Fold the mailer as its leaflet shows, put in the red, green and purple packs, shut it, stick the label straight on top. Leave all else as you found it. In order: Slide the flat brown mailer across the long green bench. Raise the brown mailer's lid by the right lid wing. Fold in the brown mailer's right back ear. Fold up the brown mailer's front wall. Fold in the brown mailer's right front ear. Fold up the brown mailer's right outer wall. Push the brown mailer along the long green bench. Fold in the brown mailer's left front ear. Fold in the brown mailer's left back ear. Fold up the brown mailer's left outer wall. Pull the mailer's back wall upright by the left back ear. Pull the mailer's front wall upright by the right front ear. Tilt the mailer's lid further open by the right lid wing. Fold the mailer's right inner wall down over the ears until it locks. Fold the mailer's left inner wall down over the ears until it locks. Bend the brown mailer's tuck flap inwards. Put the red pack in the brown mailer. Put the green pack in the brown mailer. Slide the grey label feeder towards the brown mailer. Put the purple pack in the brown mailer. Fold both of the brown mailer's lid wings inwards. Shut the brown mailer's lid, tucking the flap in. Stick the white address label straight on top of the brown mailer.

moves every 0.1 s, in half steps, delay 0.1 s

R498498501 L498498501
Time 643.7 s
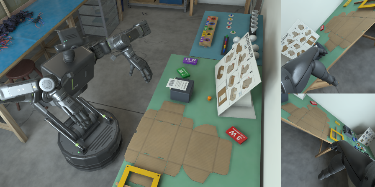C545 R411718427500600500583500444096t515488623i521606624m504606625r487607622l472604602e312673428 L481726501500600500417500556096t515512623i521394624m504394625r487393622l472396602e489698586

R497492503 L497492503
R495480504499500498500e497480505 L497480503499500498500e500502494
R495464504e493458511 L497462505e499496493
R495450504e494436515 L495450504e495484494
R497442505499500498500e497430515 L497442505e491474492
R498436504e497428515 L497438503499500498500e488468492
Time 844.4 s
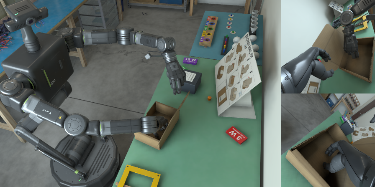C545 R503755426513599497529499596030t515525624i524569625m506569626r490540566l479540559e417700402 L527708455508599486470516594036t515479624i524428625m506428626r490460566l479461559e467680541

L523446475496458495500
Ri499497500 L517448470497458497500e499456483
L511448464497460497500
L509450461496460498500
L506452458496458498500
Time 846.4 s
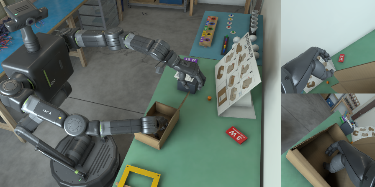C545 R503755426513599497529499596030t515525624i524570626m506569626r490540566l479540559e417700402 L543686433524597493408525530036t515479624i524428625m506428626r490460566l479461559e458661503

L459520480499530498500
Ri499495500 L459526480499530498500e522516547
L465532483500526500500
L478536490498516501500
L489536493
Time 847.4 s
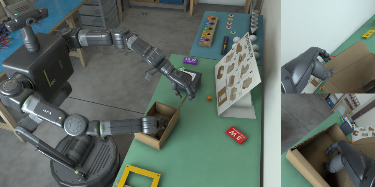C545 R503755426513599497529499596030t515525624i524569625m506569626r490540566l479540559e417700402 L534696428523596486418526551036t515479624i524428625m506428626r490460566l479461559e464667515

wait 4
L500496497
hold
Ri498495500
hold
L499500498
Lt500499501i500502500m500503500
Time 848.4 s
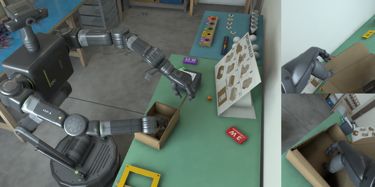C545 R503755426513599497529499596030t515525624i523569626m506569626r490540566l479540559e417700402 L534696428523596486418526551036t515479624i524428625m506428626r490460566l479461559e464667515

Lt500496501i500505500m500506500
hold
Ri499496499 Lt500494500i500505500m500506500
Lt500494500i500505500m500506500
Lt500494500i500505500m500506500
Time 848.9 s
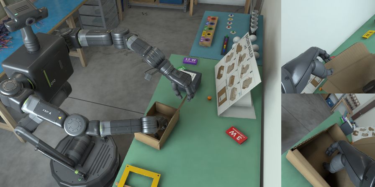C545 R503755426513599497529499596029t515525624i523569625m506569626r490540566l479540559e417700402 L534696428523596486418526551024t515474625i524434625m506435626r490460566l479461559e464667515

Ri500496500 Lt500494500i500505500m500506500
Lt500494500i500505500m500506500
Lt500494500i500505500m500506500
Ri500497500 Lt500494500i499505500m500506500
Lt500494500i499506500m500506500
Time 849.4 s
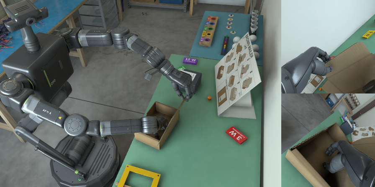C545 R503755426513599497530499596029t515525624i523569625m506569626r490540566l479540559e417700402 L534696428523596486418526551007t515465625i524442626m506444626r490460566l479461559e464667515

Lt500499499i500506500m500502499
Li500506500m500501499
Lt501488496i499504498m499506497
Lt502478493i498507496m499509496r500500497l500500498
Lt503471489i497510495m499512494
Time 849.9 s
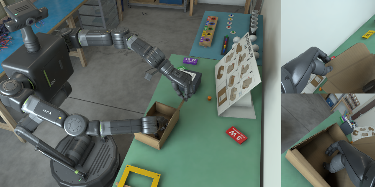C545 R503755426513599497530499595029t515525624i524569625m506569626r490540566l479540559e417700402 L534696428522596486418526551002t515464625i524447626m506448625r490460566l479461559e464667515

Lr500500497l501500497
Ri500498501 Lt503475490m499513493r500500497
Lt503476490l501499498
Lr500500497l500500498
hold
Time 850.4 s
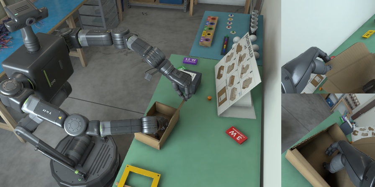C545 R503755426513599497530499595029t515525624i524568626m506569626r490540566l479540559e417700402 L534696428522597487418526551000t515461625i524446625m509447626r491460561l479460555e464667515

Lr500500497l500500498
L496498501499500498500
L488496505496498495500m496513493r499499498l500499498
Ri499499500 L479496510495498494500
L473498515494500490500
L467498517494500490500m497514492r500499499l500499499
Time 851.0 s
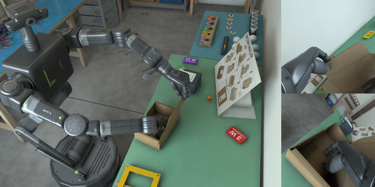C545 R503755426513599497530499595029t515525624i524569626m506569626r490540566l479540559e417700402 L532696430525596485419529550000t515461625i523447625m508447626r490460558l479460552e465667518

L466500518492500488500
Ri500499500 L467502520492500488500e507504554
L470502520492500488500t505476490m504513493r500499499l500499499
L470502520494500490500
L468504522494498490500
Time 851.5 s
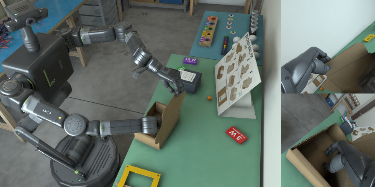C545 R503755425513599497530499595030t515525624i524569625m506569626r490540566l479540559e417700402 L525695434535591479423541548000t514460624i523447625m504447626r490458557l478458551e467668531

L467504520494500490500i498509496m499514492r500499499
L466504518492500488500
L467504517491500486500
L466506516490500485500t502477491
L465508517489500483500
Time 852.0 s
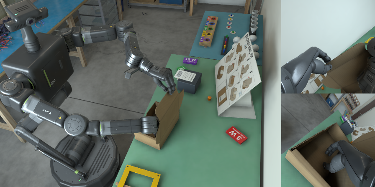C545 R503755426513599497530499596029t515525624i523568625m506569626r490540566l479540559e417700402 L518696439544586473427551545000t516460624i523447625m509448625r490457556l478458551e467672540

L465512517487500482500e497526534
Ri500502501 L469516516488500479500
Rt501500500 L473520512486500478500
Ri501504501 L481526508485500476500
Ri501505501 L493528504484500475500
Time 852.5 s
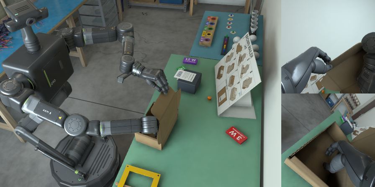C545 R503755426513599497529499596028t514525624i523566625m506569626r490540566l479540559e417700402 L512699442557574464437567539000t516460625i523447625m509448625r490457556l478458551e466680548

L503532497485500476500
Ri501505502 L514536491486498478500
Rt501499501 L520540486489498481500
Ri501504502 L523544483491500484500e493540482
Rt499500500i501505502 L523544483494500487500t502476490i499507497
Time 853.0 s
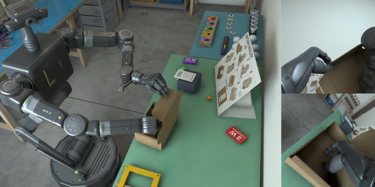C545 R503755425514599496530499595029t515524625i523568625m506569626r490540566l479540559e417700402 L514703441570556457452583529000t516461625i523448625m509448625r490457556l478458551e465692548

Rt499500500 L523546483494500490500
L523548483494500490500
Ri501505501 L521548482495502491500
L521550482495502491500
Ri501506501 L519552482498500494500
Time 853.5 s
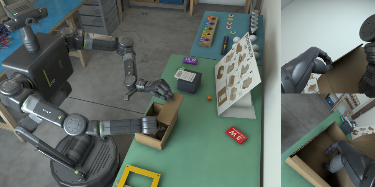C545 R503755425513599496530499595030t515524625i524568625m506569626r490540566l479540559e417700402 L519708438577543453463590522000t516460625i524446625m509445625r490457556l478458551e463700544

L517550483499500496500
L511546485500502500500t502476489i497511496m496515494
L505538488
L498530491
L492520496
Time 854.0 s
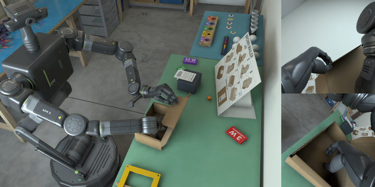C545 R503755425513599497530499595030t515524625i524569625m506569626r490540566l479540559e417700402 L523712436579536451469593518001t515459625i524445626m508443626r490457556l478458551e461705540

Ri501506502 L486512502509500511500
L481506506509500514500e507482518
L480500507510500515500e507478520
Ri501507501 L480500507510502515500
L480496507511502517500
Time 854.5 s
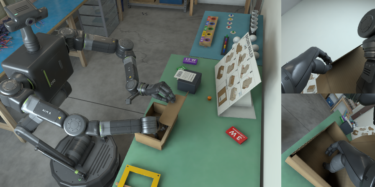C545 R503755425513599497530499595030t515524625i524568626m506569626r490540566l479540559e417700401 L520710437578539452466592520000t515459625i524445626m508443626r490457556l478458551e462703542

L481494508511500517500
L482492507513500518500
Ri501507501 L484490506513500518500
L485486507514500520500
L487484506513500518500
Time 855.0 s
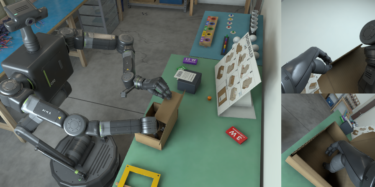C545 R503755425513599497530499595030t515524625i524570625m506569626r490540566l479540559e417700402 L515706440573551455456586526000t515459624i524446625m508445626r490457556l478458551e463698547

L493484504513500518500
L496488501510500515500
hold
hold
hold
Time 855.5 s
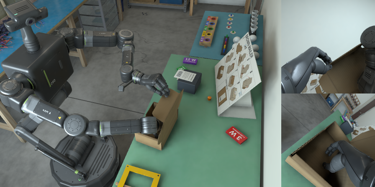C545 R503755425513599496530500595030t515524625i524570625m506569626r490540566l479540559e417700402 L513703441567561458448579532000t515459624i524446625m507446626r490457556l478458551e465692548

Rt500500499i500506502 Lt501481492i498508496m498510495
Lt500493498i499503499m499504499
Lt500501500i500499500m500499500
Lt500501500i500499500
Lt500501500i500498500m501498500
Rt500500501 Lt500502500i500498500m500498500
Lt500505500i500495500m500494500r500500501l500500501
Lt500510500i500489500m500488499r500500503l500502504
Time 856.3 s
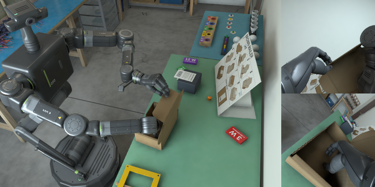C545 R503755425513599497530499595030t515524624i523569625m506569626r490540566l479540559e417700402 L513703441567562459447579532004t515462625i523443625m508443626r490457556l478458551e465692548

Lt500513500i500486500m500484499r500503505l500501503
Ri501507502 Li500488499m499491499r500502506l500501504
Li500495500m499497500r500501503
Li500501500m499502500r500500502l501502504
Ri501507501 Lr500500502
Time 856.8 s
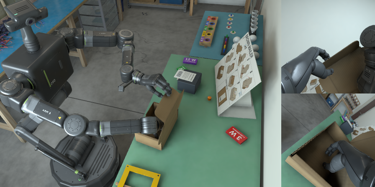C545 R503755425513599497530499595030t515524625i524569626m506569626r490540566l479540559e417700402 L514703441567562459447579532032t515475625i523428625m507429625r490460561l478459555e465692548

Lr500501503l501501503
Lr500500502
L497496503i500501500r500500502
L491492505
R497518497 L482482513i500501500e502486514
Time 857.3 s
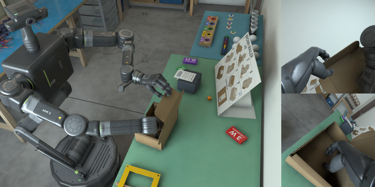C545 R503755425513599497530499595030t515524625i524569625m506569626r490540566l479540559e417700402 L513703441567562459447579532031t515476625i523430625m506430625r490460565l479461559e465691548

R496512498 L474474519e501480523
R493498501 L470470533
R488480505 L475472550
R481448511 L484478574
R476416515i500498500 L495484590e476486589
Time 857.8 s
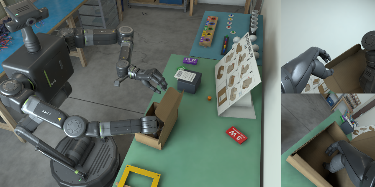C545 R502754425512599496530501595032t515524625i524574627m506569626r490540566l479540559e416701400 L509698447567562459447579532031t515476625i523431625m506431625r490460566l479461559e464688554

R471396512i499495499 L500492584e473488583
R466396503i499494499 L506498566e476490565
R454404486 L504500536
R441416471 L503500516
R425426467
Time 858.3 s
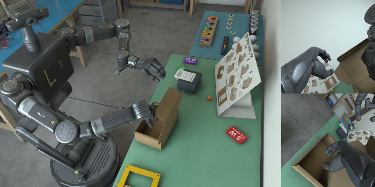C545 R495733427513599494530501595030t515524625i524570626m506569626r490540566l479540559e411696389 L509696464567562459447579532031t515476625i523431625m506431625r490460566l479461559e459686571

R413432471
R407436492e445488439
R407436511e450484448
R405434528
R405436533
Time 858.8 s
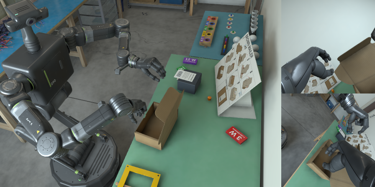C545 R476716422513599495530501595030t515524625i524569626m506569626r490540566l479540559e398693373 L509696464567562459447579532031t515476625i523431625m506431625r490460566l479461559e459686572

R408436536
R406436538
R406436538
R405434536
R406434535e482466481
